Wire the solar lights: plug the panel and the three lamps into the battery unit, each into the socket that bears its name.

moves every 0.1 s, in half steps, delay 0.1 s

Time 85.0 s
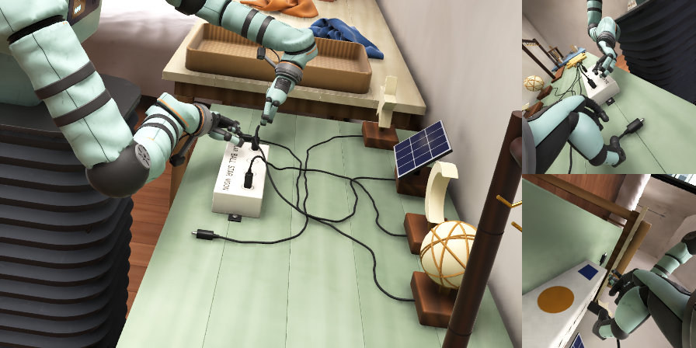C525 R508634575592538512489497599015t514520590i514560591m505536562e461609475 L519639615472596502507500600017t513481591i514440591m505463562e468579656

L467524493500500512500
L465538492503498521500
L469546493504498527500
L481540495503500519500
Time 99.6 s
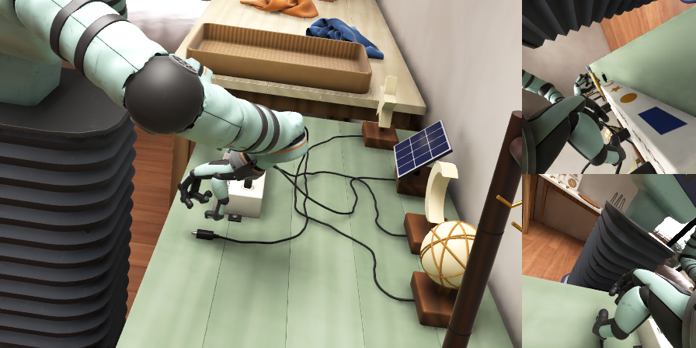C525 R491638496485598484413495550015t514520590i514559591m505536562e481566440 L507634563587542472530500595015t514480591i514441591m506463562e425606647

R496500497494466497500
R496500499494466497500
R494502499494466497500
R494502497494466497500
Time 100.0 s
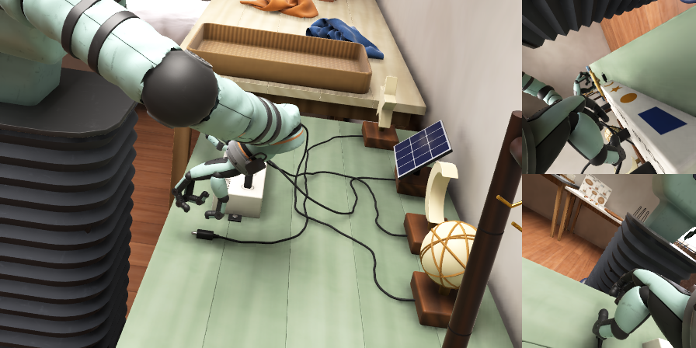C525 R490638495491597478404498529015t514520590i514559591m505536562e484566446 L507634563587542472530500595015t514480591i514441591m506463562e425606647

R496502497494468497500
R496502499496470499500
R496500499496476499500
R496500499496484497500
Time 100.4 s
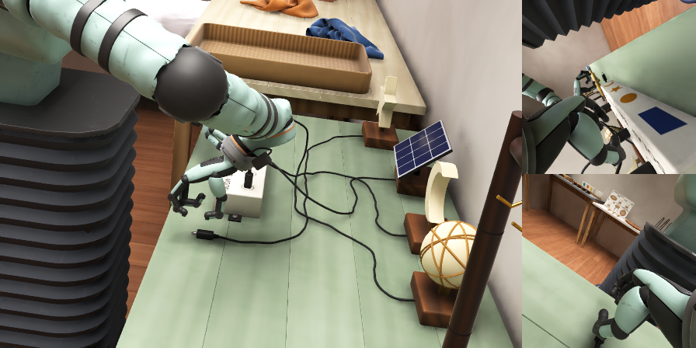C525 R490639495497596473400499507015t514520590i514559591m505536562e487566450 L507634563587542472530500595015t514480591i514441591m506463562e425606647

R496500499498490498500
R498498500
hold
hold
hold
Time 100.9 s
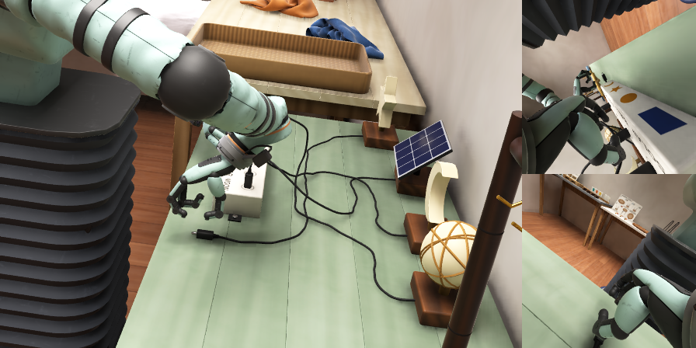C525 R490639495500596473400500503015t514520590i514559591m505536562e487566451 L507634563587542472530500595015t514480591i514441591m506463562e425606647

hold
hold
R498498498
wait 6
R498494500500508500500
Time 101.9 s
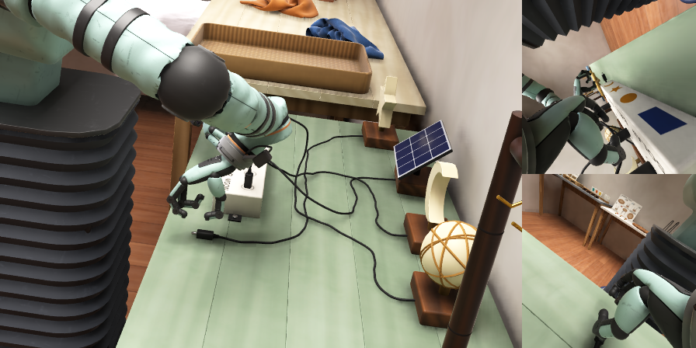C525 R490639495499596473400500503015t514520590i514559591m505536562e487566451 L507634563587542472530500595015t514480591i514441591m506463562e425606647

R500490500500516500500
R502490500500526500500
R506492501500532500500
R506492501502536500500
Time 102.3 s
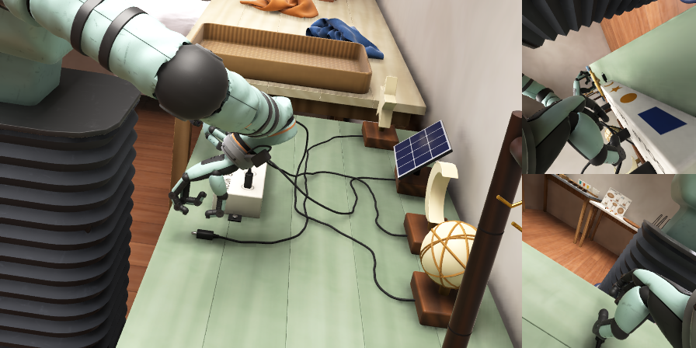C525 R491638495493596473403500524015t514520590i514559591m505536562e486565448 L507634563587542472530500595015t514480591i514441591m506463562e425606647

R506492501502536500500
R508494499500536500500
R510494502500536500500
R510494502500536500500
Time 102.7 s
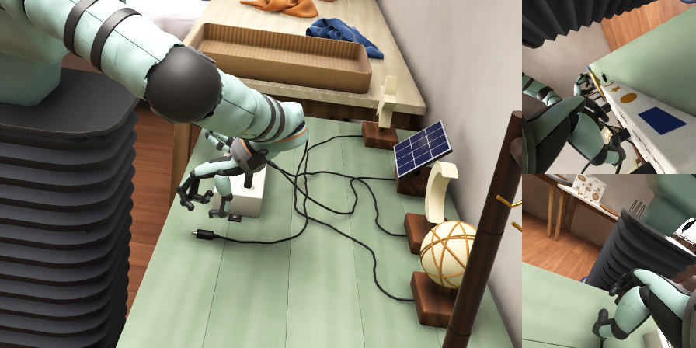C525 R493637496487596476412500547015t514520590i514559591m505536562e484565444 L507634563587542472530500595015t514480591i514441591m506463562e425606647

R510496502500534500500
R512496502500534500500
R512496502500536500500
R512498502500536500500
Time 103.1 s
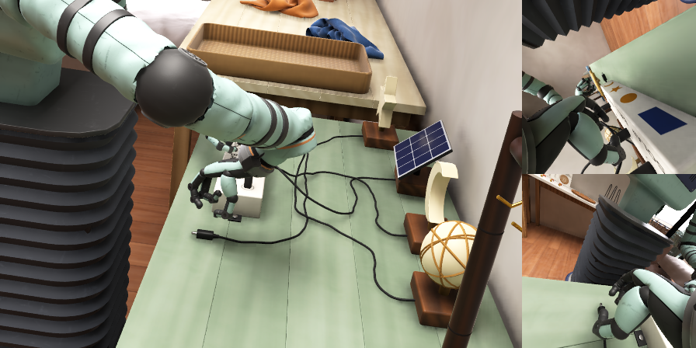C525 R496636496481596480427500569015t514520590i514559591m505536562e481565441 L507634563587542472530500595015t514480591i514441591m506463562e425606647

R512498502500534500500
R512498502500534500500e490496484
R512498502500536498500
R512498502500536500500
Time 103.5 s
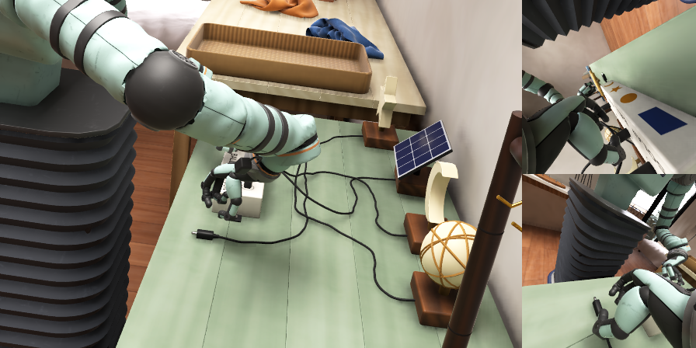C525 R498637497476596485448500586015t514520590i514559591m505536562e479565437 L507634563587542472530500595015t514480591i514441591m506463562e425607647

R510500504500536500500
R510502502500536500500
R510502502500534500500
R508502501500534500500
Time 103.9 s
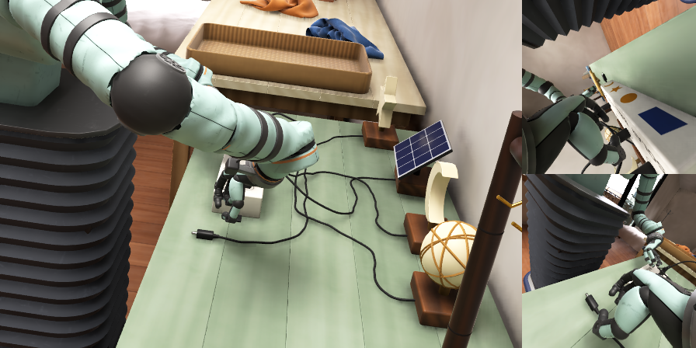C525 R501638498472596493476500597015t514520590i514559591m505536562e476565433 L507634563587542472530500595015t514480591i514441591m506463562e425607647

R506502501500536500500
R504502501502534500500
R502502498502528500500
R502504500500522500500
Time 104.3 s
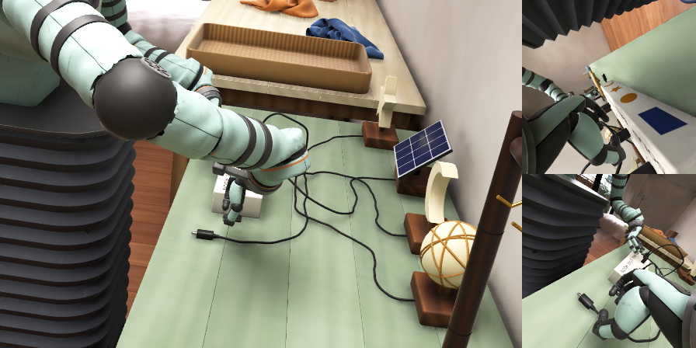C525 R502638498471596500497500600015t514520590i514559591m505536562e472566430 L507634563587542472530500595015t514480591i514441591m506463562e425607647

R502504500500516500500
R500502500500508500500
hold
hold
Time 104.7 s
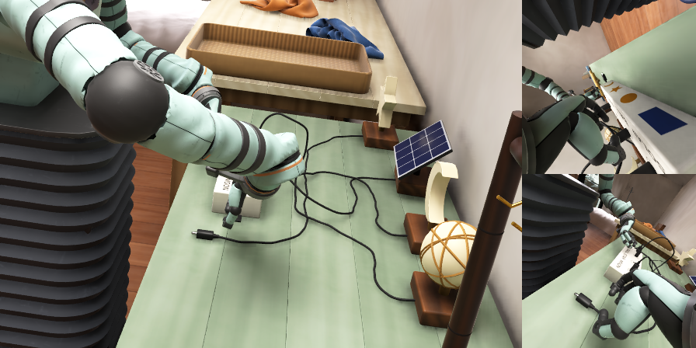C525 R503639498471596502505500600015t514520590i514559591m505536562e471566429 L507634563587542472530500595015t514480591i514441591m506463562e425607647

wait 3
R485510506499502504500t500499500
R470524511500502510500e503514509
R467538513501502518500e507526519
R472548512502502525500e510538528
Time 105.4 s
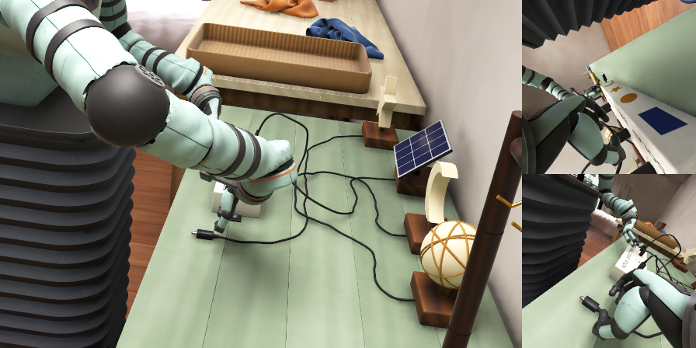C525 R497646500461592503506500600016t514519590i514559591m505536562e471569431 L507634563587542472530500595015t514480591i514441591m506463562e425606647

R483542507501502518500
R493528503
R496514501500500502500
hold
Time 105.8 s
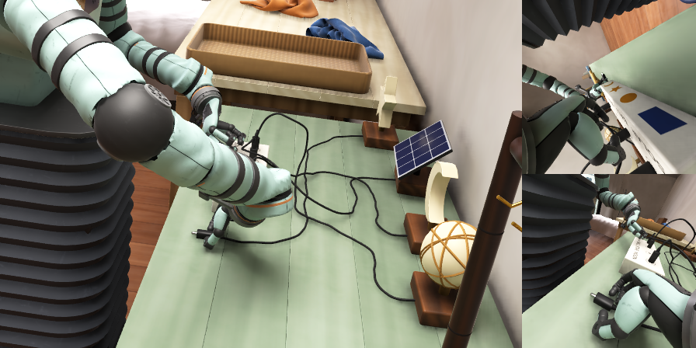C525 R496651501455589503507500600016t514519590i514559591m505536562e472574434 L507634563587542472530500595015t514480591i514441591m506463562e425607647

hold
R498500500
Rt500502501i500498501
Rt500505501i500496501
R498498500
Rt500504500i500495500
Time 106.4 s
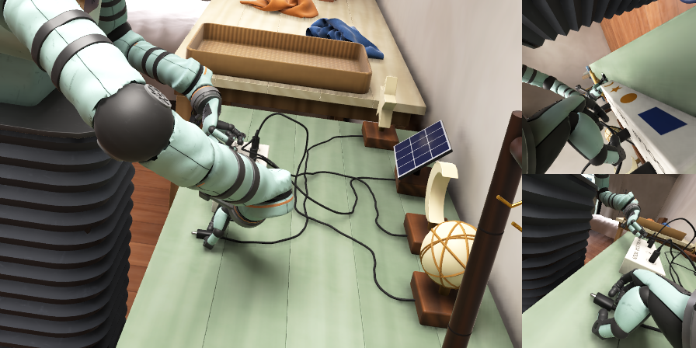C525 R496651501455589503507500600012t514522591i514556592m505536562e472574434 L507634563587542472530500595015t514480591i514441591m506463562e425607647

R498500500t500503500i501495500
Ri501495500
R498500500t500502500i501495500
Rt500503500i501495500
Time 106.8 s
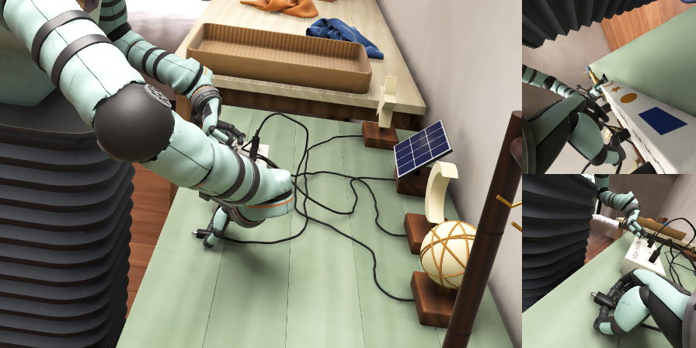C525 R496652501455589503507500600006t515524591i515550592m505536562e472574434 L507634563587542472530500595015t514480591i514441591m506463562e425607647

Ri500495500
R498498500t500501499i500498499 L498494502
R498486502500500498500t500507497i501493496m500500498 L494478513
R499468504501500494500t501513493i503489492m500500497 L492460527
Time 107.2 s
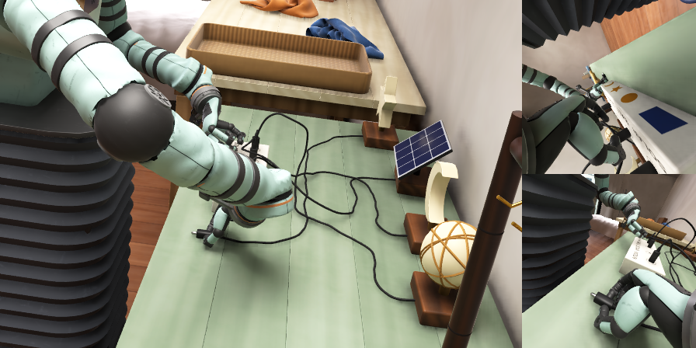C525 R496650501456590503507500600004t515526590i515548591m505536561e472574434 L507631565586542472530500595015t514480591i514441591m506463562e425606648

R507440509501498482500t501510495i502491494 L498450552500502500500
R516418517503496470500t500506498i501494498m500500497 L506448574e522420579
R524414526504496466500i501494498m500500497 L515458581500502500500e530404578
R529418533504494466500t500508498i501492497 L522474577e530406564
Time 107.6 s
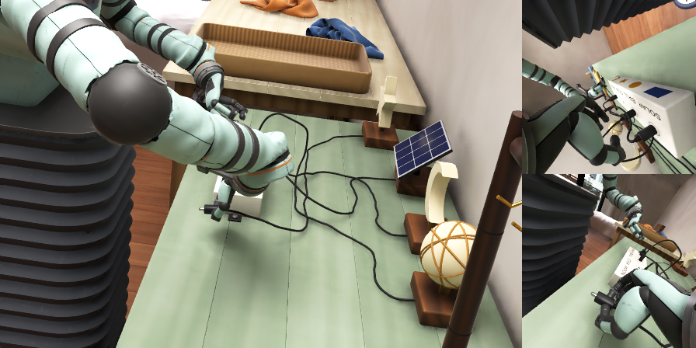C525 R501634506476597504504497600003t515526590i515548592m505536558e471564429 L508622581586542471532500595016t514480591i514441591m506463562e428590663

R536426538504494466500t501506498i502493497m500500497 L524484565500500500500
R542432543504494466500i501493496 L517490547
R541440547504494466500m500500497 L506492523
R541448549504494464500
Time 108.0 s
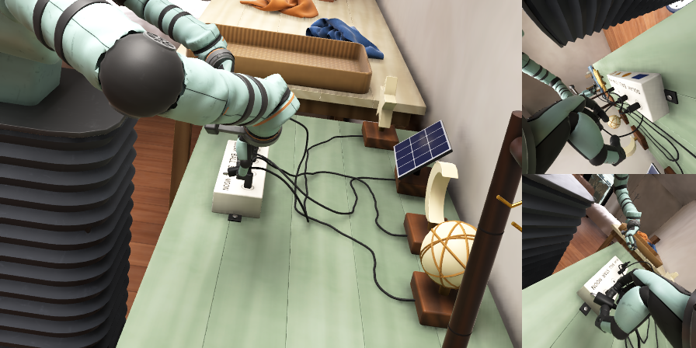C525 R511620516502600506498494600003t515526590i515548592m505537555e475557430 L512620589586542471532500595016t514480591i514441591m506463562e428582668

R540456551504494464500 L498498500
R538462553504494464500t501508496i502492495m500501499
R534470552504496464500t501510496i502491495
R528480551504496464500t501511495i502490494m500501499e522502526
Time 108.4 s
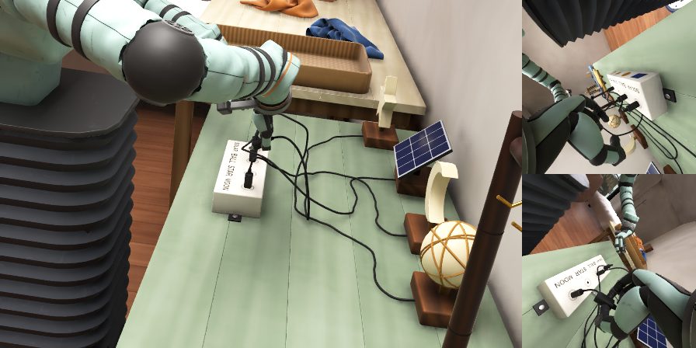C525 R519614526525597509493493599004t515526590i516548591m505537553e480556436 L512620589586542471532500595016t514480591i514441591m506463562e428582668

R521486548504494464500t501513494i502488493
R515494545502494464500t501514493i502487492
R509500542502496464500t501513494i502488493
R500508538502496464500t502514493i503487492
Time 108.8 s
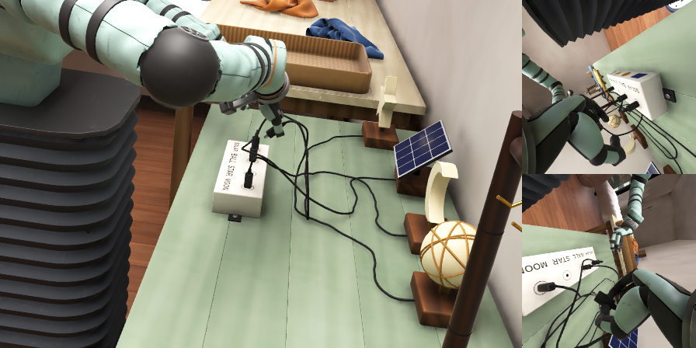C525 R524612537549587512487494599003t515527590i516548591m505538553e483561441 L512620589586543471532500595016t514480591i514441591m506463562e428582668

R492514535502496464500
R487518530504496464500i502486491
R482522525504496464500
R476528520502496462500
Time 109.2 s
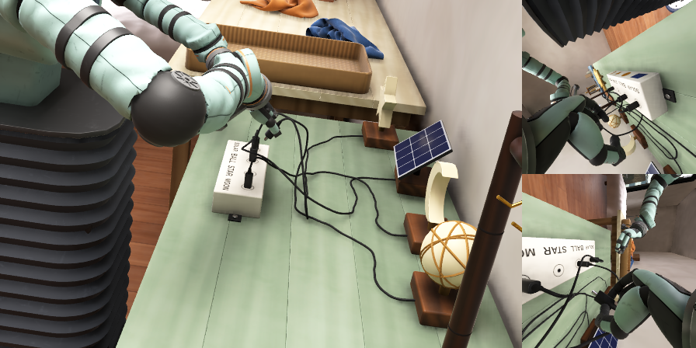C525 R522617545571568516482496598003t515527590i515547591m505538553e479577445 L512620589586543471532500595016t514480591i514441591m506463562e428582668

R473530516502496462500t501513494i503488493
R472532512502496464500i503487492
R475530506501496468500i503488493
R479528503501498472500t501508497i502492496
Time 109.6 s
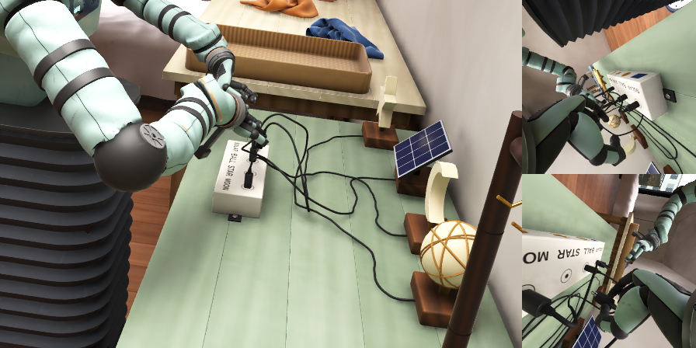C525 R517624547586548519478499598003t515527590i515547591m505538553e466594446 L511620589586542471532500595016t514480591i514441591m506463562e428582668

R486526502501498480500t500506498i501494497
R490524500
R494514499501500496500
hold
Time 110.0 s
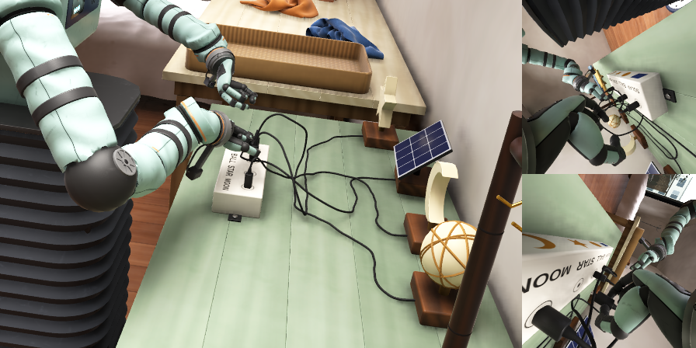C525 R515628547589542520478500597004t515526590i515548592m505538553e459600447 L512620589586542471532500595016t514480591i514441591m506463562e428582668

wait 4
L498496498
hold
hold
hold
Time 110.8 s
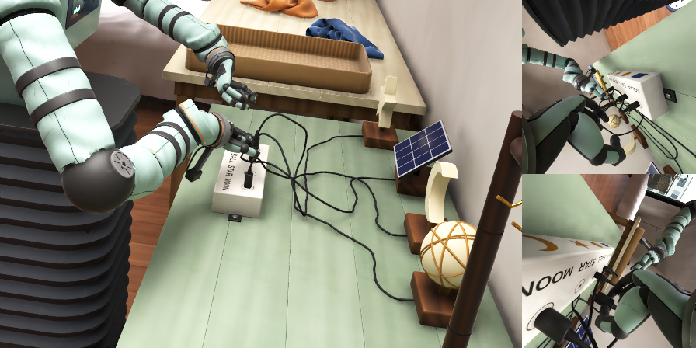C525 R515628547589542520478500598004t515526590i515548592m505538553e459600448 L512620589586542471532500595016t514480591i514441591m506463562e428582668

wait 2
R506492501
R514486502502500498500
R522486504503500496500
R524490504503500494500
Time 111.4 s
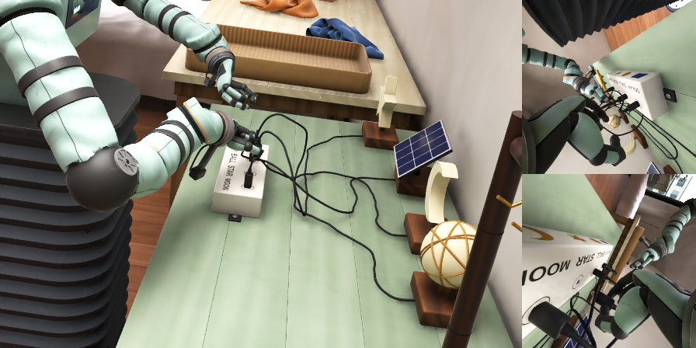C525 R518626548589541520478500598004t515526590i515548592m505538553e461600448 L512620589586542471532500595016t514480591i514441591m506463562e428582668

R518500503503500494500
R510510502503500496500
R500514498503500496500
R490512496503500496500
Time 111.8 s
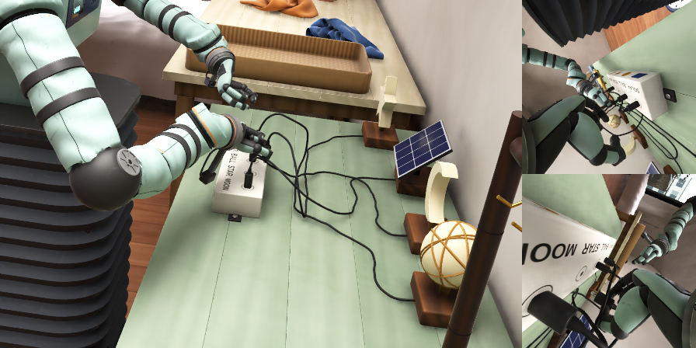C525 R521628549590537521478498597004t515526590i515548592m505538553e460602450 L512620589586542471532500595016t514480591i514441591m506463562e428582668

R479506493503500496500t501508497i502492496
R471502491503500496500
R471500491
R475498492500500498500
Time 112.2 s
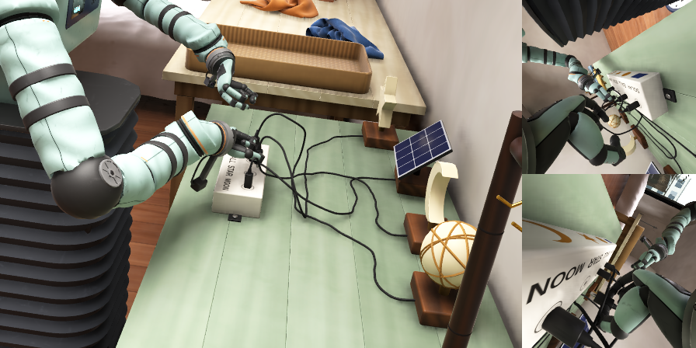C525 R516629547591535522478497597004t515526590i517548592m505538553e454605449 L512620589586542471532500595016t514480591i514441591m506463562e428582668

R485496495
hold
hold
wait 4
R498502498510500502500
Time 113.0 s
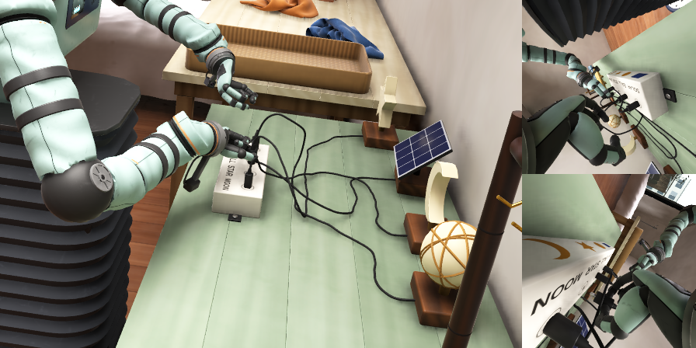C525 R515629547591535522478497597004t515526590i517548592m505538553e453605448 L512620589586542471532500595016t514480591i514441591m506463562e428582668

R498506498518500503500
R498508498514500502500
R498510498
R498512500
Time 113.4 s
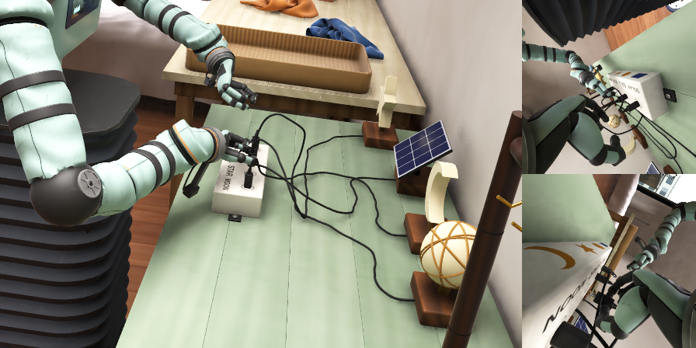C525 R515632547591534525478488597004t515526590i517548592m505538553e448608449 L511620589586542471532500595016t514480591i514441591m506463562e428582668

R498514500
R498508500
Rt501508497i500491496
Rt502510496i501490495
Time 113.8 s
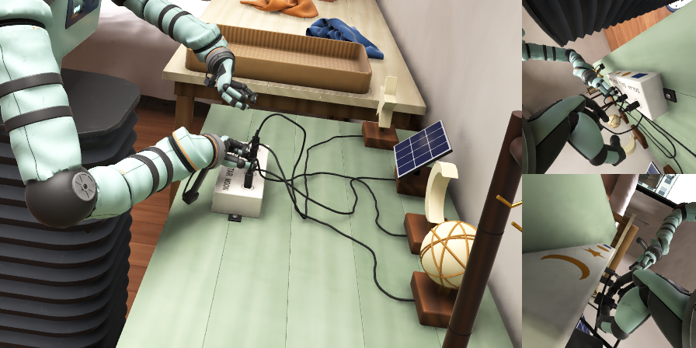C525 R515633547591534525478488597004t514526590i517548592m505538553e447609450 L511620589586542471532500595016t514480591i514441591m506463562e428582668

Rt502512495i501488493
Rt503514493i502486491
Rt503515492i499485490
Rt503516492i501484490
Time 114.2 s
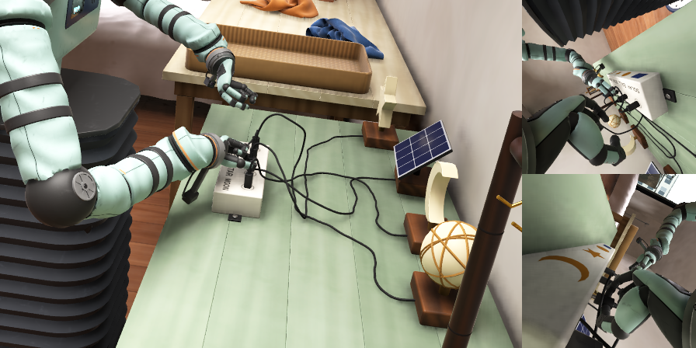C525 R515634547591534525478488597003t513527590i516548592m505538553e447609450 L512620589586542471532500595016t514480591i514441591m506463562e428582668

hold
hold
Rt504519490i504482488
R498498498t504518490i504483488
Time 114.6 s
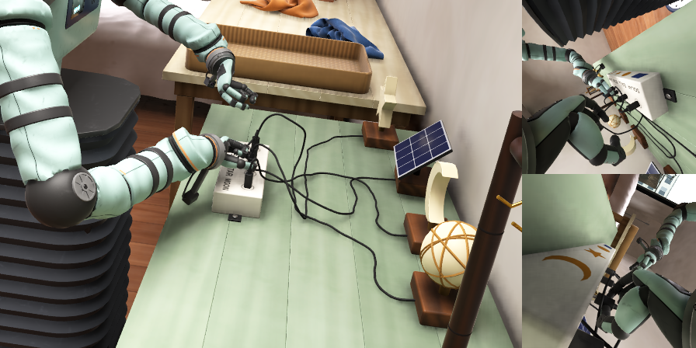C525 R515634547591534525478488597003t513527590i516547592m505538553e447609450 L512620589586542471532500595016t514480591i514441591m506463562e428582668

R498500498t503514493i502487492
R498504498t503512494i503488493
R501508496t503515493i503486492
R501510496t504517491i503484489
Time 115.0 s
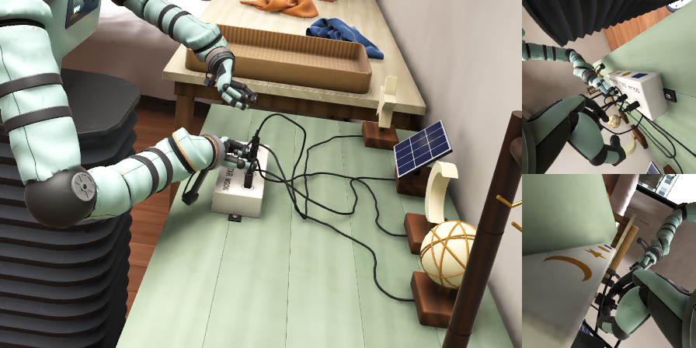C525 R515634547591534525478488597003t512527590i515547592m505538553e446609450 L511620589586542471532500595016t514480591i514441591m506463562e428582668

R501512496t504519489i504482487 L498498498
R501514494t506521488i505480485
R501514494t506523486i505479483
R501514494t506524485i505478482
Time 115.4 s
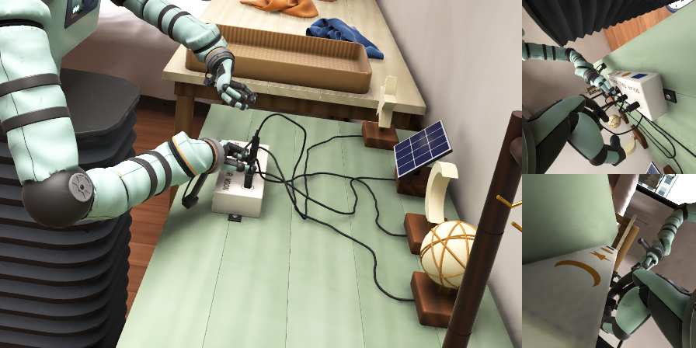C525 R515636547591534525478488597002t512528590i515547592m505538553e446610451 L511620589586542471532500595016t514480591i514441591m506463562e428582668

R499516494
hold
hold
R500498498500500500500
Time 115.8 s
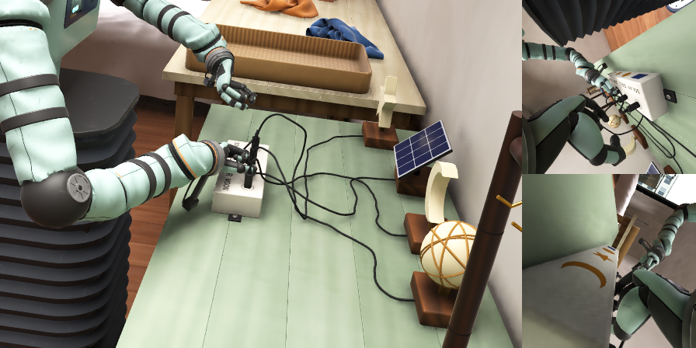C525 R515636547591534525478488597002t509528589i515548592m505538553e445610451 L511620589586542471532500595016t514480591i514441591m506463562e428582668

hold
R501500496
hold
hold
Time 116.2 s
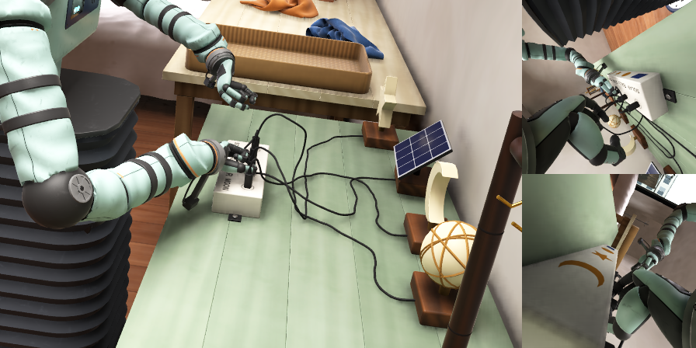C525 R515636547590534525478488597002t511528590i516548592m505538553e445610451 L511620589586542471532500595016t514480591i514441591m506463562e428582668

hold
R498498498500500500500
hold
hold
hold
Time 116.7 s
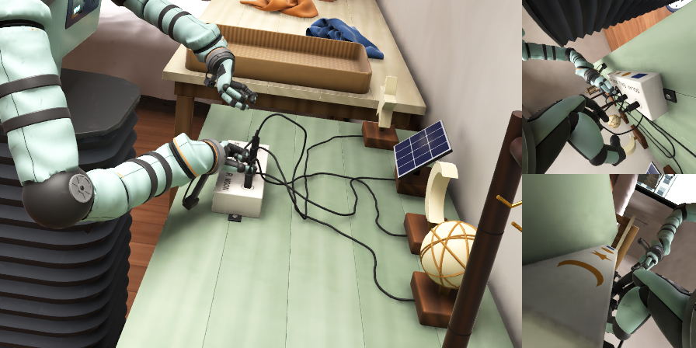C525 R515636547590534525478488597002t511528590i516547592m505538553e445610451 L511620589586542471532500595016t514480591i514441591m506463562e428582668

R498496500
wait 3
R498498498i505477482 L496492510
Rt505518490i503483488m500500502 L494488521
Rt504505498i501497496m500499506 L493482531
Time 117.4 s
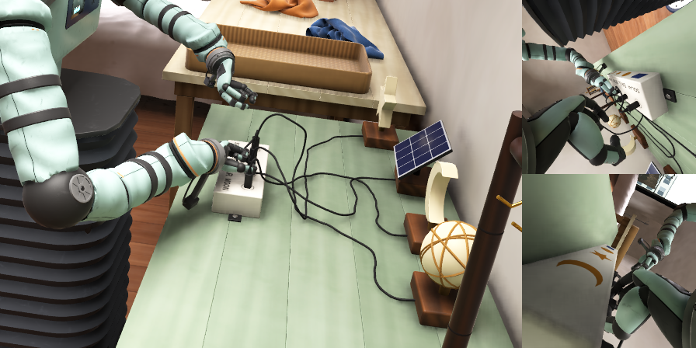C525 R515636547590534526477487597002t511528590i516547592m505538553e446610451 L511620591586542471532500595016t514480591i514441591m506463562e426582668

R496498497t503494501i499510499m500500507 L494478539
R485498493t502491502i498512499m500500505 L494480539
R469498489498500500500t502490502i498512499m500500505 L494482536
R460496485t501492500i498506500 L495482528
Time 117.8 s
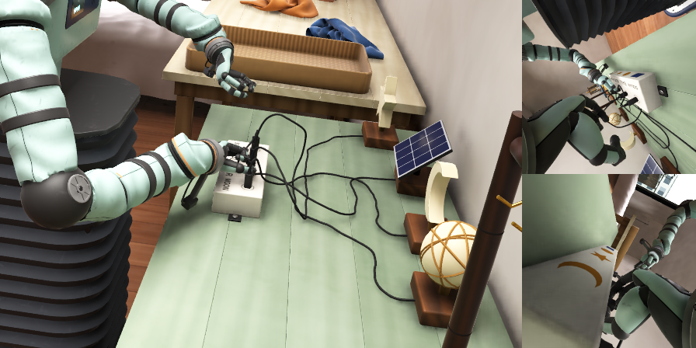C525 R513636546590534525478488597012t514522591i515557591m505537559e443610449 L510616599586543471532500595016t514480591i514441591m506463562e419579669

R458488485t501498499i500501500 L495486519
R464464474t500501499 L496492512
R472438461
R479432444
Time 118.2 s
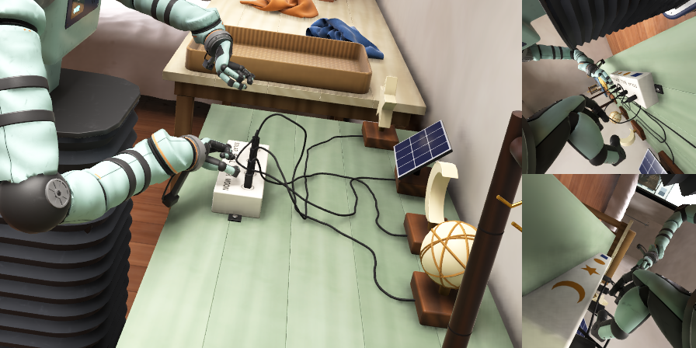C525 R504629540590535525478489597017t514519591i514559591m505537562e439607441 L509614603586542471532500595016t514480591i514441591m506463562e417579669

R485436431
R490444427
R493454432
R497466445
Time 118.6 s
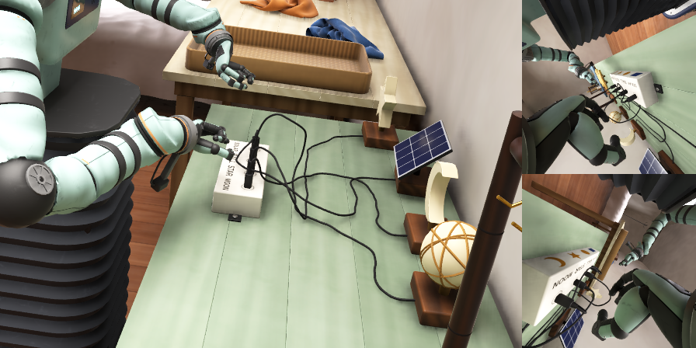C525 R502617525590535525477489597016t514519591i514559591m505537562e437594426 L509614603586542471532500595016t514480591i514441591m506463562e417579669

R499476459
R498486477
hold
hold
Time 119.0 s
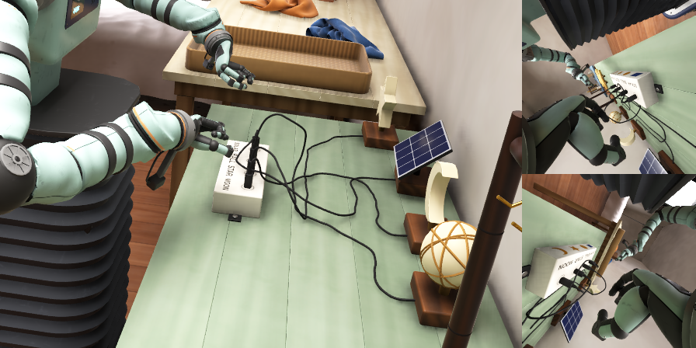C525 R502614519590535525477489597016t514519591i514559591m505537562e435590422 L509614603586542471532500595016t514480591i514441591m506463562e417579669

hold
hold
hold
hold
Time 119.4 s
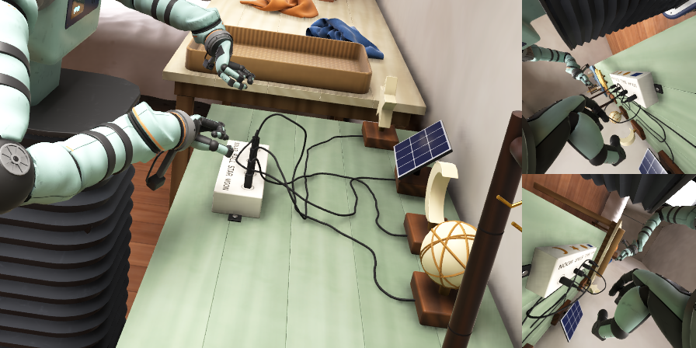C525 R502614519590534525477489597016t514519591i514559591m505537562e435590422 L509614603586542471532500595016t514480591i514441591m506463562e417579669

hold
hold
hold
hold
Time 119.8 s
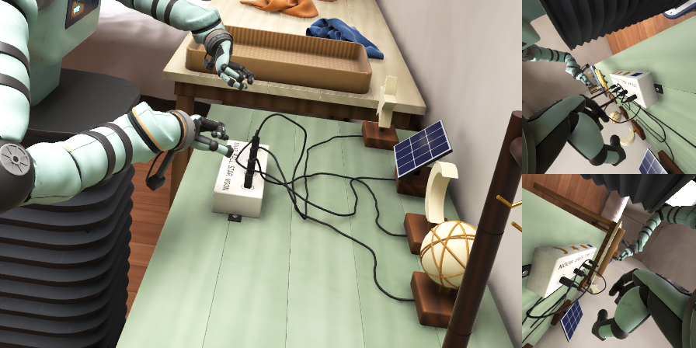C525 R502614519590534525477489597016t514519591i514559591m505537562e435590422 L509614603586542471532500595016t514480591i514441591m506463562e417579669

done
